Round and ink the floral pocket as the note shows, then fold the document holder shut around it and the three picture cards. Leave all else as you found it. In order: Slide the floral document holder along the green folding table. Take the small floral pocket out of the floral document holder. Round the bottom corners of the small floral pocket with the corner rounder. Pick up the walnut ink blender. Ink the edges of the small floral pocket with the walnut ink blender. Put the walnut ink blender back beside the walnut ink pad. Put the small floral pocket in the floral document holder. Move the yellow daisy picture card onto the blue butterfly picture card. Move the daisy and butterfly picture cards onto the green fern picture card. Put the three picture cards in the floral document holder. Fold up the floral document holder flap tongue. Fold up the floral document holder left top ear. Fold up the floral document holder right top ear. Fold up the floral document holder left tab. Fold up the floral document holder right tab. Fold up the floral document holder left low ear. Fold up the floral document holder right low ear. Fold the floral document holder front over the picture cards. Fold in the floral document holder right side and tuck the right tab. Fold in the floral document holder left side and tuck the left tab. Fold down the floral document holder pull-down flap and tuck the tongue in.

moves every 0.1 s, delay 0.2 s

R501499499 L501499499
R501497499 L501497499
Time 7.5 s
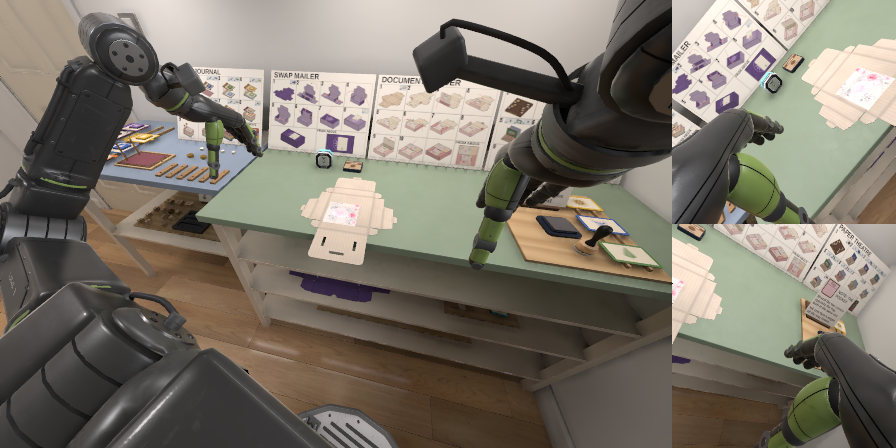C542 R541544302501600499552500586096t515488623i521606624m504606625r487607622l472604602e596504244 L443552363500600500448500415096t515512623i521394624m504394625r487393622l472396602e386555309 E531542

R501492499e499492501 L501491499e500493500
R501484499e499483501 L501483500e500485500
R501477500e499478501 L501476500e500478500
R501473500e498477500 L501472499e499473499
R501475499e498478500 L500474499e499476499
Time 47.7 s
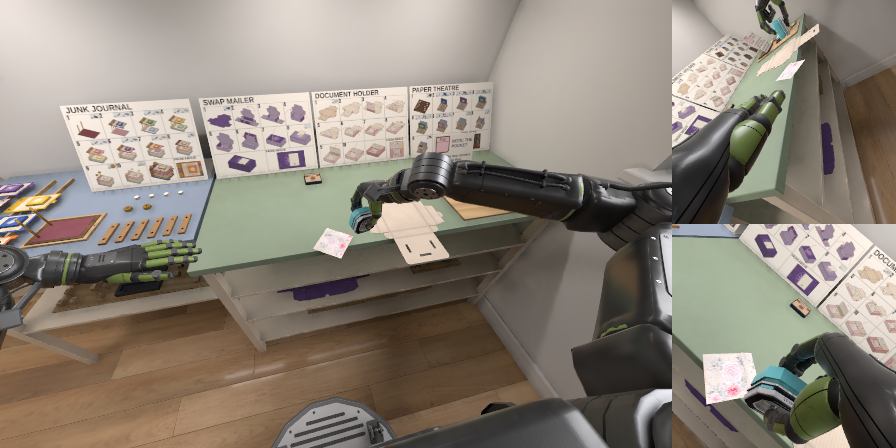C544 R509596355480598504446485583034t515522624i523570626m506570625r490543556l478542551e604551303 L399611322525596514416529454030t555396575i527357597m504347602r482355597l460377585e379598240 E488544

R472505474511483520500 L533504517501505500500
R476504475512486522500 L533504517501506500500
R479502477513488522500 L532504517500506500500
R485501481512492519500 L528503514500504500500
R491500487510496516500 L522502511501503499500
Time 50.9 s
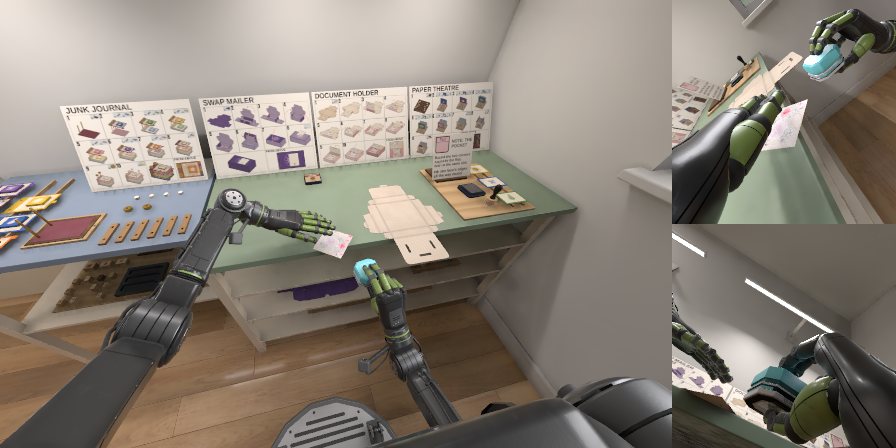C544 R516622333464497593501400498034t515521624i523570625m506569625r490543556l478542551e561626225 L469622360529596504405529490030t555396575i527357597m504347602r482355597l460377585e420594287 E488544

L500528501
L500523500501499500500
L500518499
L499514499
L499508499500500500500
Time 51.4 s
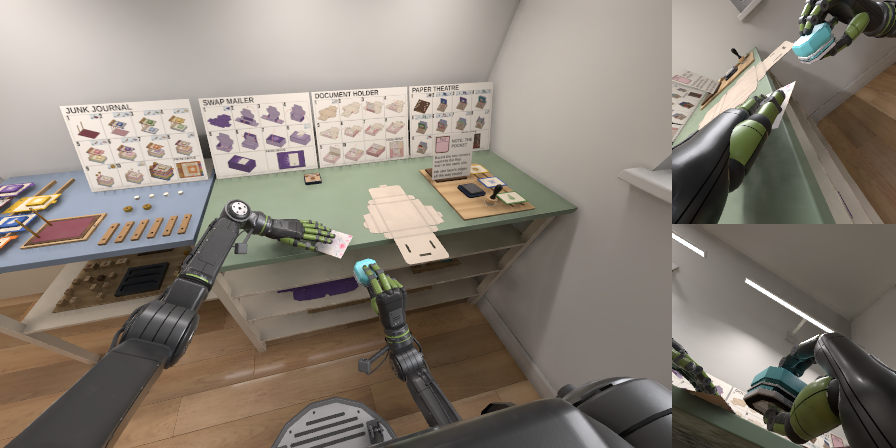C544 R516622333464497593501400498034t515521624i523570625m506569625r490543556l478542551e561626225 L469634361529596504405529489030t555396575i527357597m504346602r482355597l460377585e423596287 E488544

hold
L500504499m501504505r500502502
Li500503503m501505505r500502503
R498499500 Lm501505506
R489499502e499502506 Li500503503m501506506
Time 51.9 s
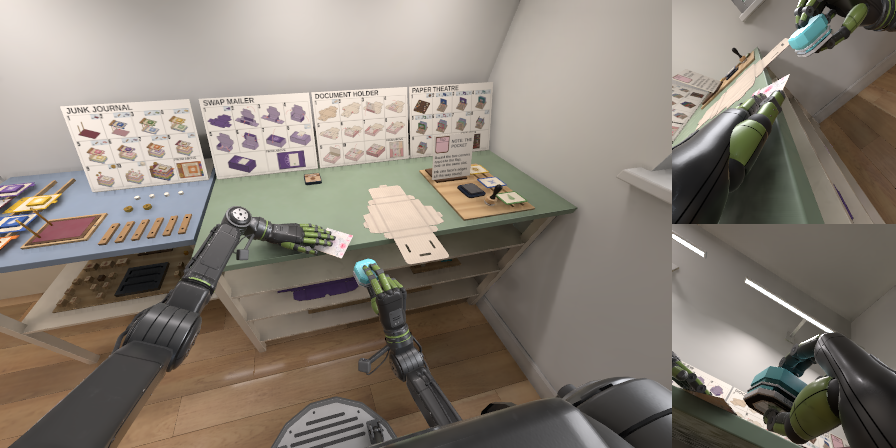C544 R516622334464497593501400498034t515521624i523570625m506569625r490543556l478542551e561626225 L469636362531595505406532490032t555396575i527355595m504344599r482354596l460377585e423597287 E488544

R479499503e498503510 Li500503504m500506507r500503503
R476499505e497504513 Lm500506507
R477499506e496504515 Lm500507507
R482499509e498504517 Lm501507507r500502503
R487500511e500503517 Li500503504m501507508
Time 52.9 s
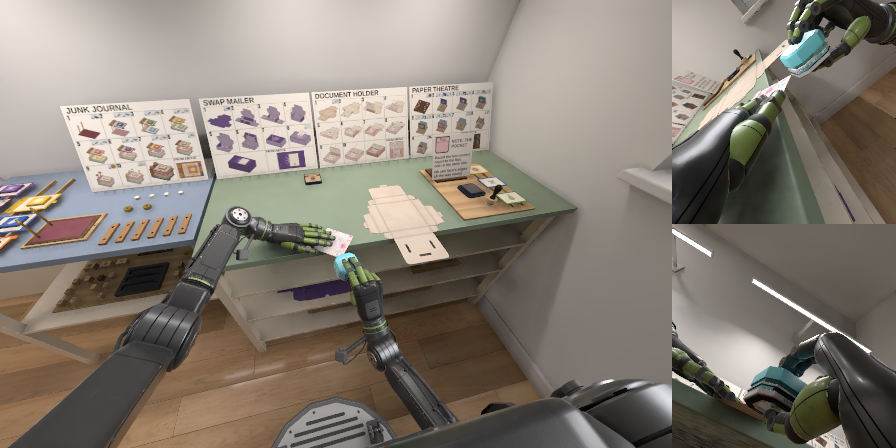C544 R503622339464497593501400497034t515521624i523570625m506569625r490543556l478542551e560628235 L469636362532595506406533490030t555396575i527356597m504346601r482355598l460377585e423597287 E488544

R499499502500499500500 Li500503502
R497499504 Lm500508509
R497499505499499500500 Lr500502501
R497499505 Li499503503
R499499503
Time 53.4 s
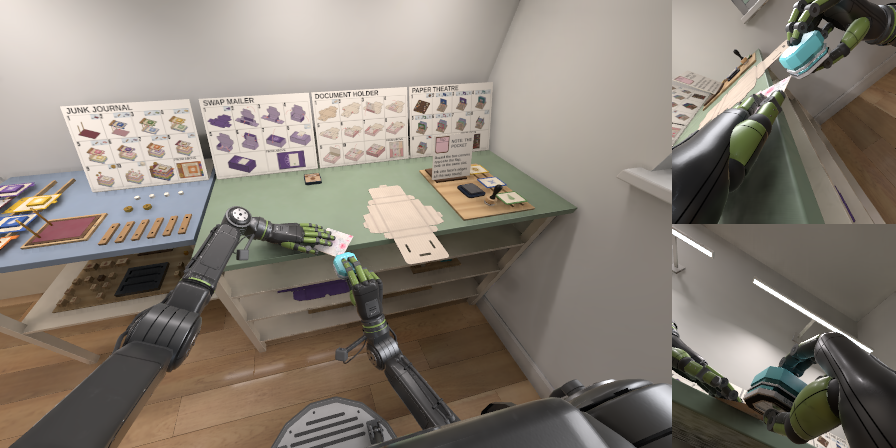C544 R502622340463497593501400498034t515521624i523570625m506569625r490543556l478542551e559628237 L469636362532595506406533490030t555396575i527357597m504346601r482355598l460377585e423597287 E488544

Ri501498499m500496498 Li499503504
hold
Li500502503m501509509
hold
hold
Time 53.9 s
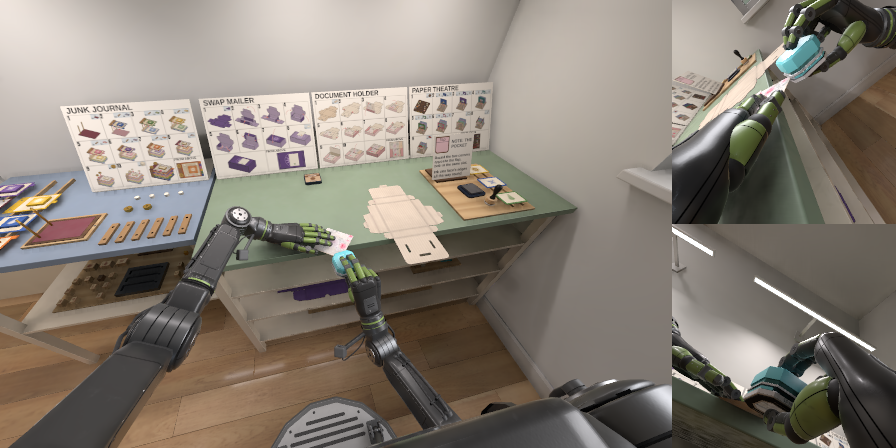C544 R502622341462498593501400498034t515521624i524570625m506570624r490543556l478542551e559628237 L469636362532594506406533490030t555396575i527357597m504346601r482356598l460377585e423597287 E488544

R500500500 Lm501509510
Lr500500501
hold
Lr500500501
hold
Li499502502m500510510
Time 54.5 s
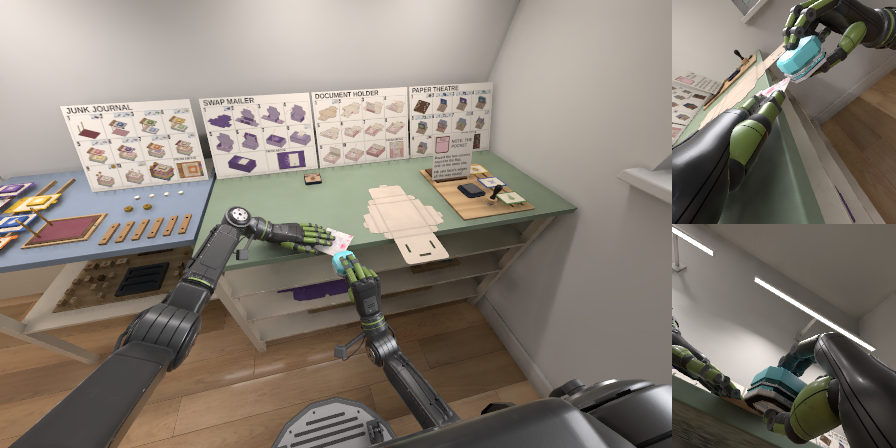C544 R502622341462498593501400499034t515521624i524570625m506570624r490543556l478542551e559628237 L469636362532594506406533490030t555396575i527357597m505346602r482356598l460377585e423597287 E488544

R500499503
R498499507 Lr501500500
R496499511 Li500501502
R495499512 Lr500499499
R496499509
R498499504
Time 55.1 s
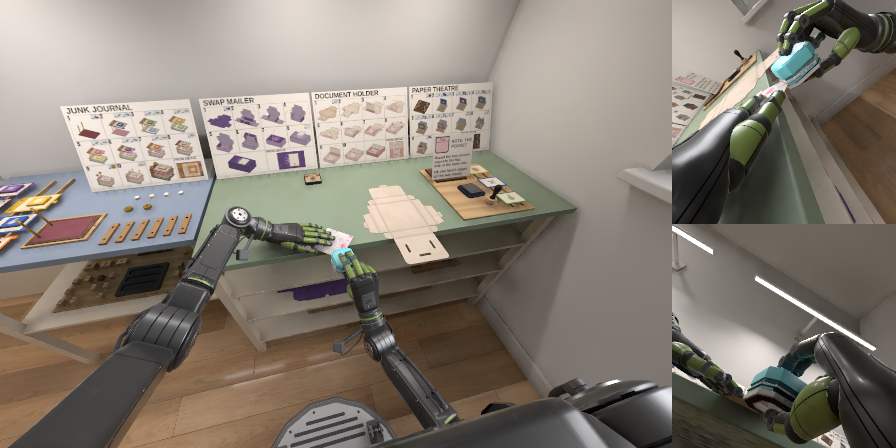C544 R500622345462498593501400498034t515521624i524570625m506570624r490543556l478542551e558629241 L469636362532594506406533490030t555396575i527357597m504346601r483355598l460377585e423597287 E488544

Lm501511510
Li501501501
Rt502509498i499498500 Lm502511510
hold
Rt502519496i499493499m499492498r500500501l501500501
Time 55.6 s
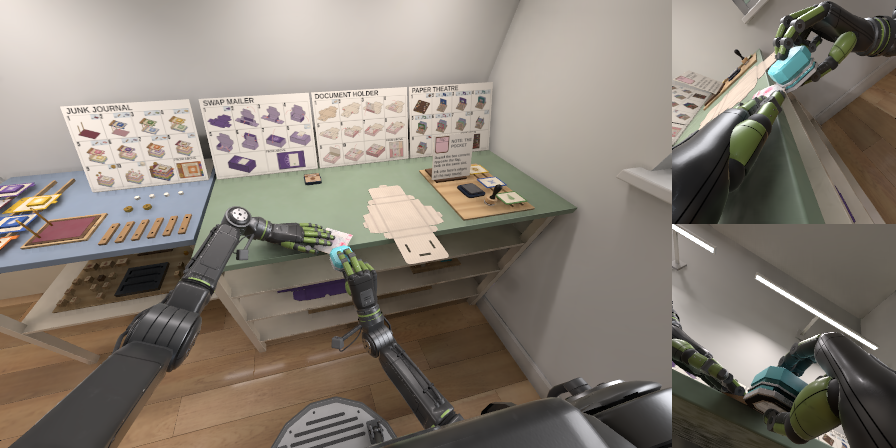C544 R500622346462498593501400499034t515521624i524570625m506570624r490543556l478542551e557629242 L469636362532594506406533489030t555396575i526357597m503346601r482355597l460377585e423597287 E488544

Rt503532490i498486496m499486495l501500502
Rt503539485i498482495m499482493l500500501
Ri498482495r500500499 Li501501501m503511511
Ri498481495m500482493l500500499
hold
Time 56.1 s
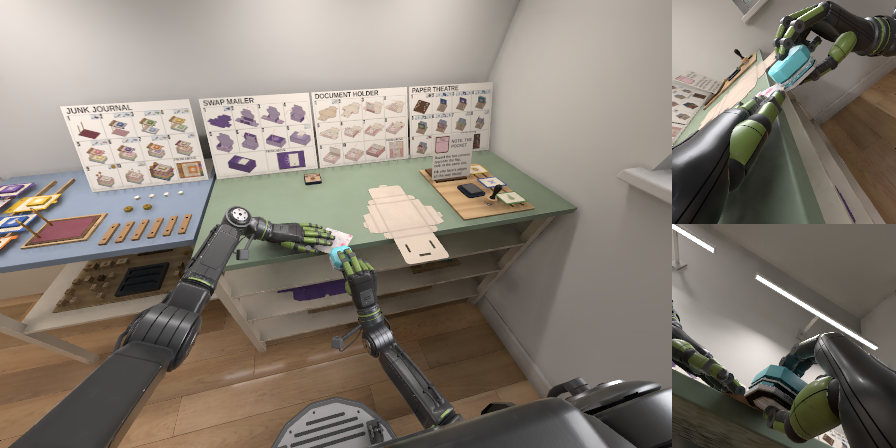C544 R500622346462498593501400499029t516525624i524569625m505568624r490543557l478542552e557629242 L469636362532595506406533489030t555396575i526357597m504346601r482355597l460377585e423597287 E488544

hold
Li501502501m503511512
hold
hold
hold
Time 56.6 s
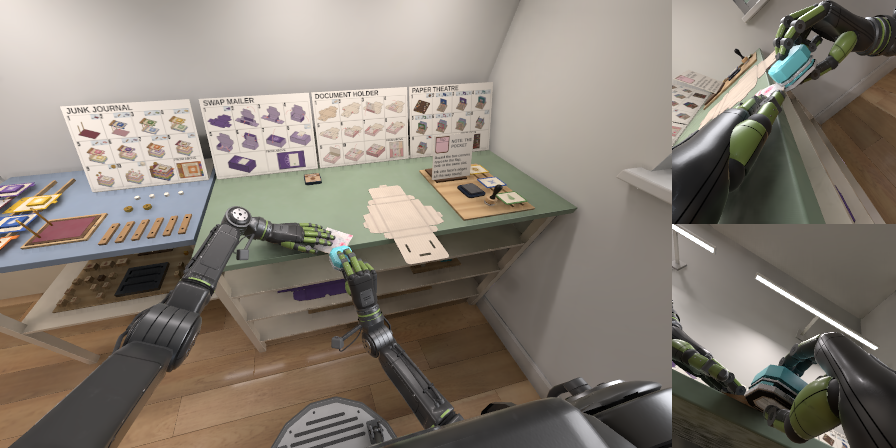C544 R500622346462498593501400499029t517525624i524569625m506569624r490543556l478542551e557629242 L469636362532594506406533489029t555396575i527357597m504346602r482355597l460377585e423597287 E488544

hold
Lm503512511
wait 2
Li500500501
Rt500520494i499491498m500492497
Rt500502500i500499500m500499500 Lm503512512
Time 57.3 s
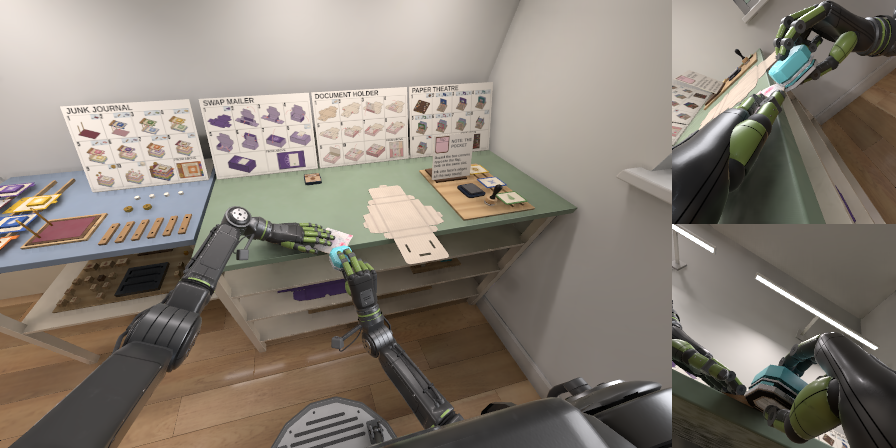C544 R500622346462498593501400499029t516525624i524569625m506569624r490543556l478542551e557629242 L469636362532594506406533489029t555396575i527357597m504347602r482355597l460377585e423597287 E488544

Rt500501500i500499500m500499500
Ri500499500m500499500
Rt499504500m500501501r500498507l501498506
Rt499509499i499496499m500499500r500498509l501498508 Li499500500
Rt500513498i499494499m500497499r500499504l501499504
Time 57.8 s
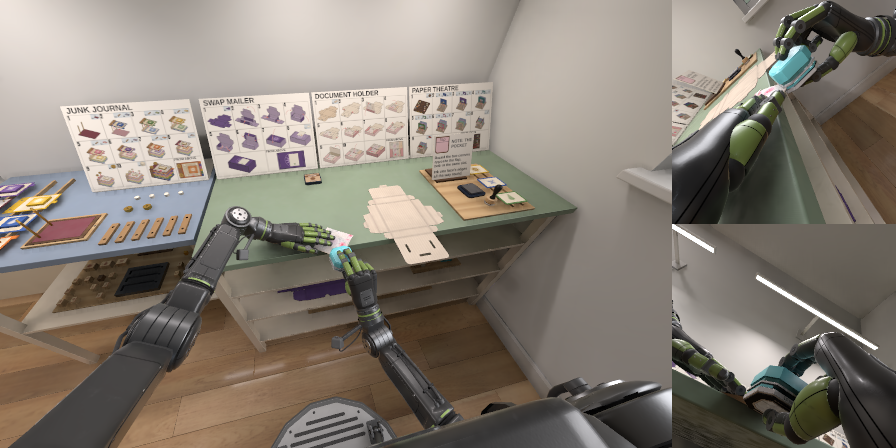C544 R500622346462498593501400499035t516520625i524570626m506570625r490542558l478541552e557629242 L469636362532594506406533489030t555396575i527357597m504346602r482355597l460377585e423597287 E488544

R501499497m500496499r500501498l500501498
R504499491m500496499r500500497l501500498
R506499485r500500497l501501498
R507499483r500501497l500501498
R509499483e516496490
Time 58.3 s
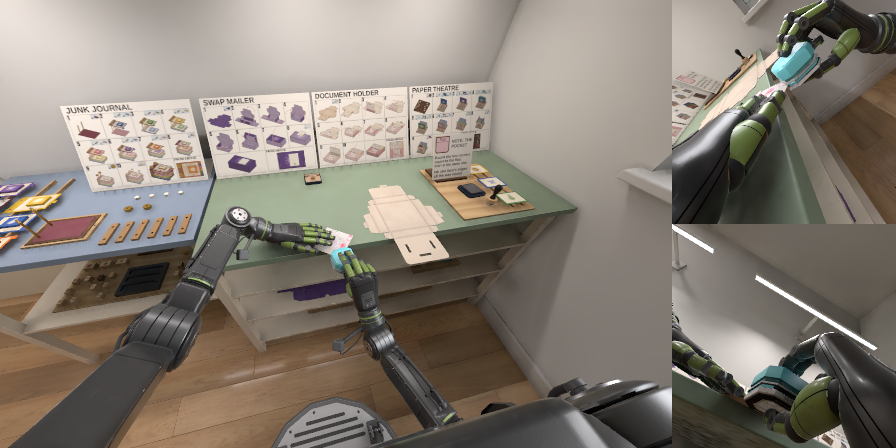C544 R501622343462498593501400499033t515521625i524570626m506570625r490541560l479540555e559629238 L469636362532594506406533489030t555396575i527357597m504346601r482355597l460377585e423597287 E488544

R514499486e521495493 Lm503513513
R518499488t502512498r500501498l500501498e520495492
R521499490
R522498491501501500500
R522498492
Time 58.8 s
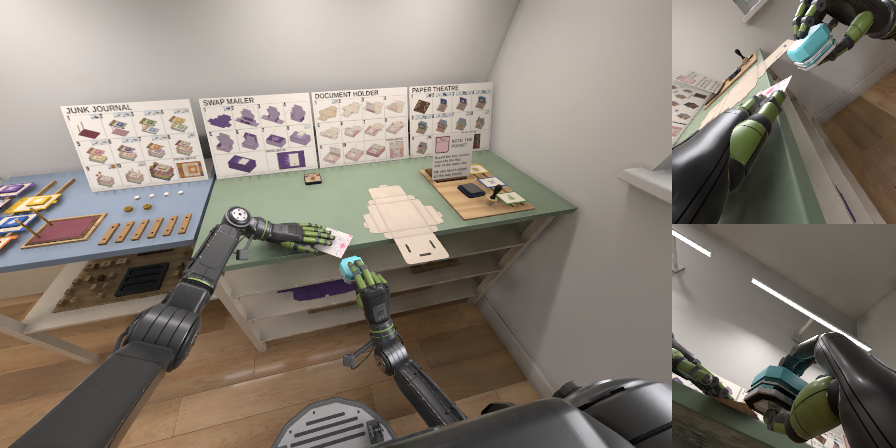C544 R509622336462498593501400499033t516521625i524570626m506570625r490543557l478542552e568626233 L469636362532594506406533489030t555396575i526357597m504346602r482355597l460377585e423597287 E488544

R518499493
hold
R502499499 Lm503513512
hold
hold
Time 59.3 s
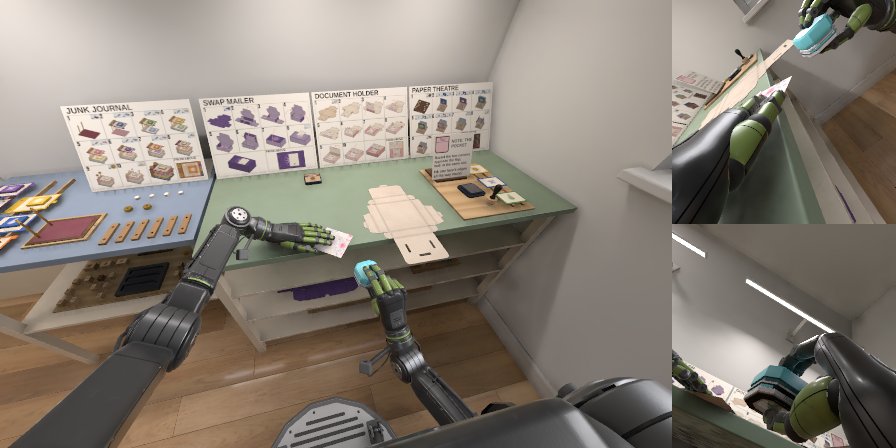C544 R516622333463498593501400498033t516521625i524570626m506570625r490543557l478542551e573624230 L469636362532594506406533489030t555396575i526357597m504346602r482355597l460377585e423597287 E488544

R488499502501499500500 Lm503513512
R477500504502499500500
R474500507502499500500 Lm503513512
R476499508
R481499511501499500500
R487499512
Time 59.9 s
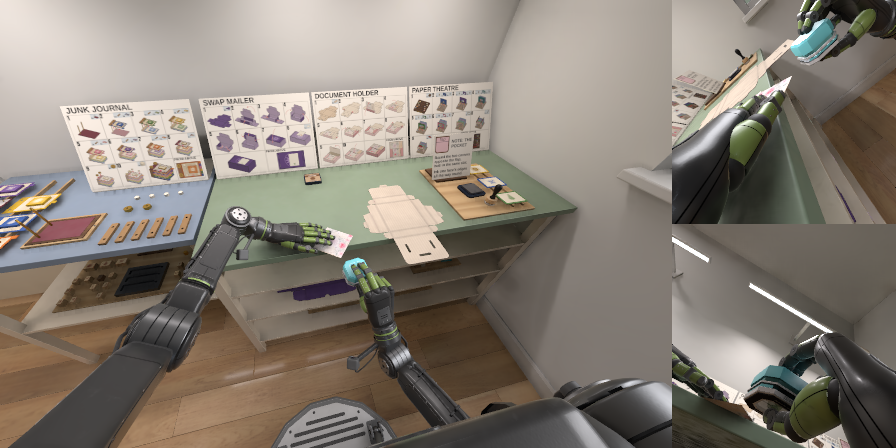C544 R506622336462495592501400496033t516521625i524570626m506570625r490543557l478542551e566627235 L469636362532594506406533489030t555396575i526357597m504347602r482355597l460377585e423597287 E488544

R493499508 Lm503513513
hold
hold
Lm503514513
R500499500
R498500504
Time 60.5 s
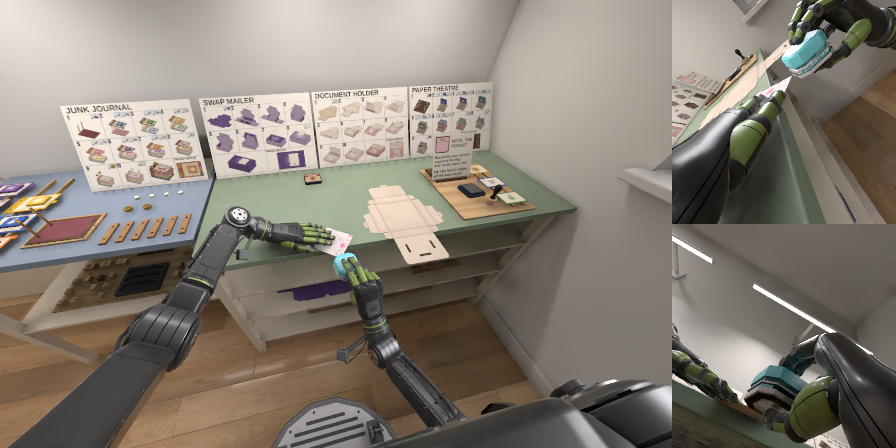C544 R503622339461495592502400495033t516521625i524570626m506570625r490543557l478542551e563628238 L469636362532594506406533489030t555396575i526357597m505346602r482355597l460377585e423597287 E488544

R496500508
R496499510
R496499510
R496499509
R496499508
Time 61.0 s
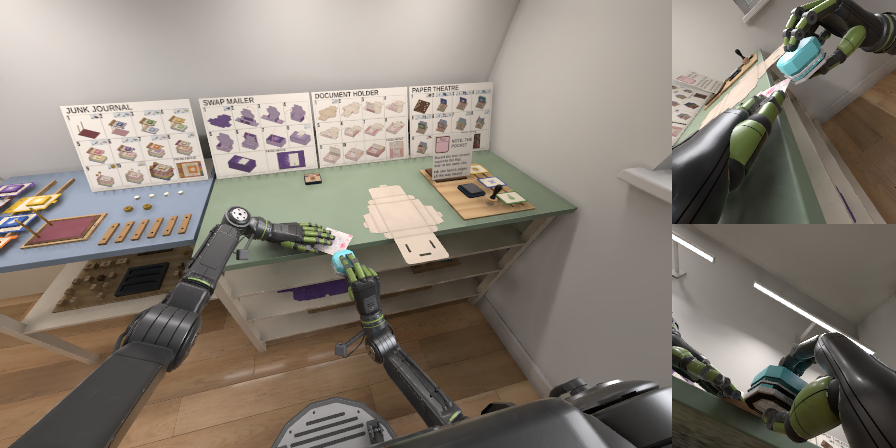C544 R501622343461495592502400495033t516521625i524570626m506570625r490543557l478542551e561629242 L469636362533594506406533489029t555396575i526357597m505347602r482355597l460377585e423597287 E488544

R497499505
R499499502 Lm502513513
hold
hold
R500499500 Lm502514513
